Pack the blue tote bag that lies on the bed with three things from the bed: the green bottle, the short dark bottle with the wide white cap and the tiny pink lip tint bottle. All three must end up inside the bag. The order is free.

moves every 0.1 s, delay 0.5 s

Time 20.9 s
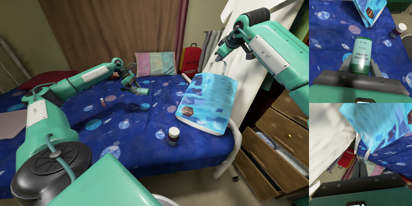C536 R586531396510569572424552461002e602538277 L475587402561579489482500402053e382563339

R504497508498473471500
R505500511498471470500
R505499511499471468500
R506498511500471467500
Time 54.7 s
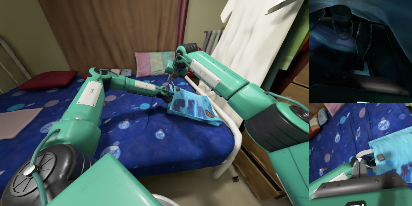C536 R524566400479581555595530492002e574547290 L552622395575564487483499401046e433551366

hold
L499499500
hold
L499499499
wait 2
L486488502
L470478506
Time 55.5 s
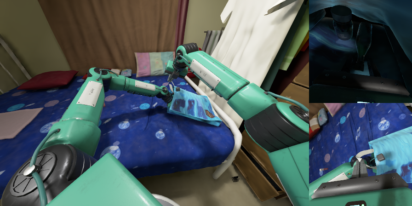C536 R524566401479581555595530492002e574547290 L552622395575564487483500401046e433551366

L458469508
L454468508
L451468508
L448470508500500501500e458503482
L447473507501500504500
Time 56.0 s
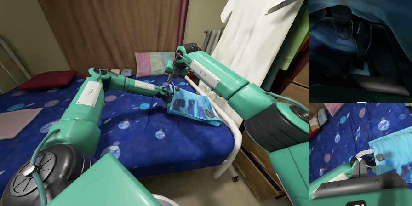C536 R524566400479581555595530492002e574547290 L548619396575564487483500401046e427549364

L444476507502500508500
L443479506502500512500e469504481
L440482506502499515514
L440484506503499517500
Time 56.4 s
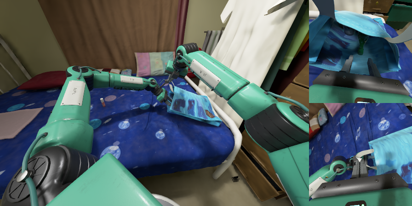C536 R524566401479581555595530492002e574547290 L528606399576564487483500401046e409547357

L440482507503499518500
L439483507503499520500
L438485506503499521500
L436489506503499521500
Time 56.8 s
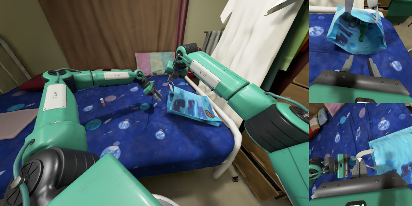C536 R524566401479581555595530492002e574548290 L507598401569571488483500401046e397548350

L436493507503499520500
L436499507503499520500
L435503506503499519500
L437507506503500518500
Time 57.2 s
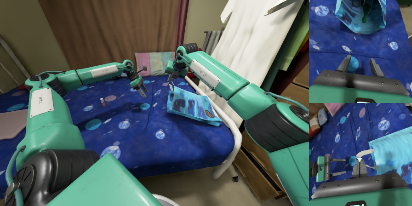C536 R524566401479581555595530492002e574548290 L479591404546588493485500401060e387550342

L437510506502500516500
L439510506501500511500
L439510505501499507500
L441510505
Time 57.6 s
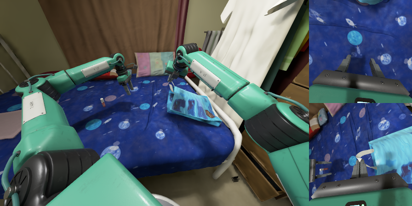C536 R524566401479581555595530492002e575548290 L452590407520598497487500401060e382555338

L444509505e490517486
L450508504e494516490
L460506503
L477502502
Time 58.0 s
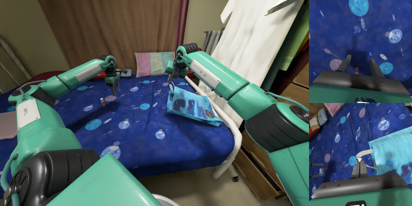C536 R525566401479581555595530492002e575548290 L426595409502600499488500401060e376561332

hold
hold
L501498499500500501500
L500501499
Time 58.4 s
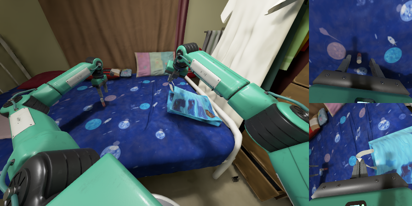C536 R525566401479581555595530492002e575547290 L406599411501600500488500401060e373567327

L499510499
L498519499
L498525499
L499525499
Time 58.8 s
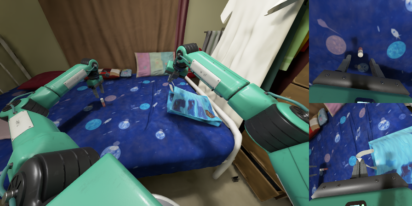C536 R525566401479581555595530492002e575548290 L400600412500600500488500401060e372568326

L499522499
L499517499
L500509499
hold
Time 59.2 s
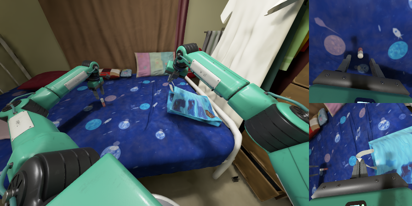C536 R525566401479581555595530492002e575548290 L399606412500600500489500401060e371570325

hold
L500498499500501500460
L500498499500501500460
L500498499500500500460
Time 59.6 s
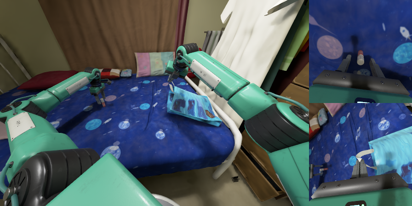C536 R525566401479581555595530492002e575548290 L399615412500600500489500401060e371570324

L500499499500500500474
hold
hold
hold
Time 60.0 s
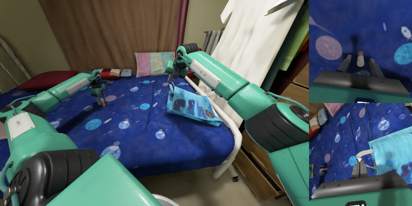C536 R525566401479581555595530492002e575548290 L399615412500600500488500401037e371570324

hold
L500483499
L501467499
L508453499
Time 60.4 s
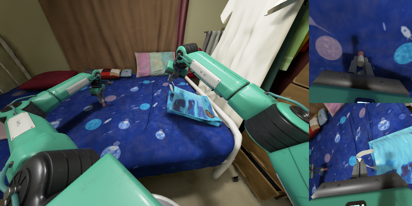C536 R525566401479581555595530492002e575548290 L399615412500600500488500401019e371570324

L518451499
L536465498500500498500
L552484496500499495500
L561498495499500491500
L564502494498500488500
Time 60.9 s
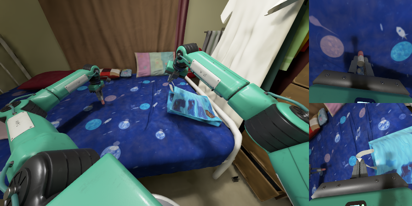C536 R525566401479581555595530492002e575548290 L400604411500600500488500401019e372568325

L565504494498500485500
L566504494498500482500
L566503494498500481500
L565502494498500481500
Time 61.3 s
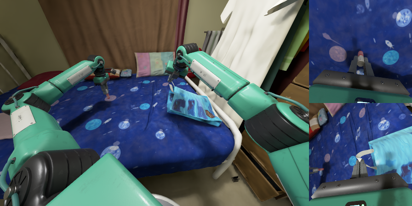C536 R525566401479581555595530492002e575548290 L419595411506600499488500401019e375562331

L566502495498500480500e512489511
L565502495498499480500e513488512
L565501494498499481500
L566502494498500481500
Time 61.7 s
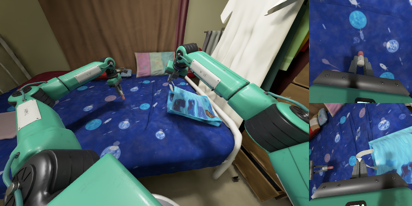C536 R525566401479581555595530492002e575548290 L447597409529596496488500401019e379559335

L566502495498500482500
L562501495498500483500
L555500495498500484500
L545500496499499487500
